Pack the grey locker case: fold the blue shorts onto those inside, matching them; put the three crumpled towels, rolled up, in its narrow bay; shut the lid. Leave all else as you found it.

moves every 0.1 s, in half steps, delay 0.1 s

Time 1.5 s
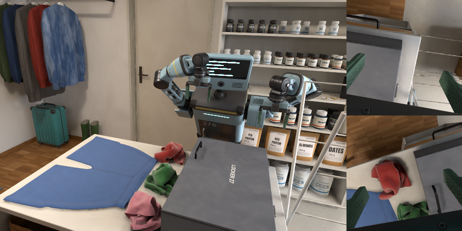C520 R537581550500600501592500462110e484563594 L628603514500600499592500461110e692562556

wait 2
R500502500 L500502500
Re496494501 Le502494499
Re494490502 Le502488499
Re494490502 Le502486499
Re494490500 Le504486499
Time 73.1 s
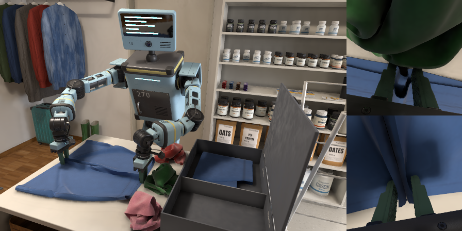C520 R363659506501600500470500405021e357579580 L469661474500600500470500405018e527600523

R498510501501500502490 L502510499502500499491
R498510501501500502490 L502510499502500499491
R499508503500500500494 L503510501500500500495
R499508503500500500494 L503508501499500498495
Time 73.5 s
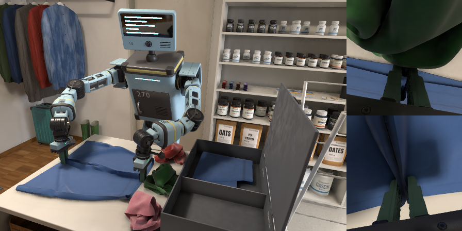C520 R363659506500600500470500405006e357579579 L469661474499600500470500405007e527600523

R498510501
L502510499
R498508501 L502510499502500499500
hold
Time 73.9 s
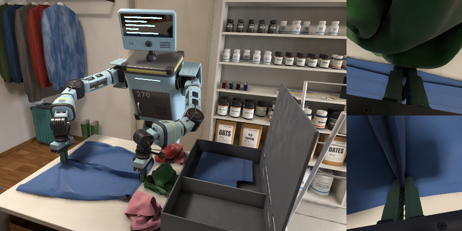C520 R363659506500600499470499405005e357579580 L469661474500600499470499405007e527600523

R498510501
L504508501
hold
L502510499
hold
R498508501
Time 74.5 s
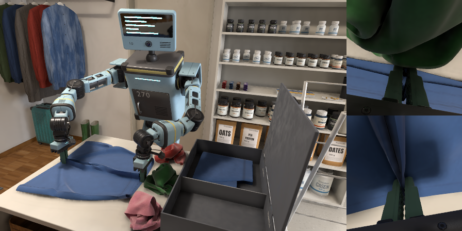C520 R363659506500600499470499405005e357579580 L469661474499600500470500405007e527600523

hold
R498510501
hold
L502508499
hold
hold
L502510499
hold
hold
hold
hold
hold
L502508499
hold
hold
L502510499
hold
hold
hold
hold
hold
hold
L502508499
hold
hold
L502510499
hold
R498508501
hold
R498510501
hold
L502508499
hold
L502510499
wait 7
L502508499
R498502501 L502500499
R496492501 L503490501
R496482501 L500482500
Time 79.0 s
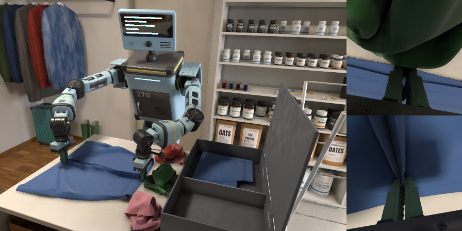C520 R363659506500600500470500405005e356579580 L469661474500600500470500405007e527600523

R496476501 L498476501
R498474501 L499474503
R498474501 L498474501
R496472501 L498472501
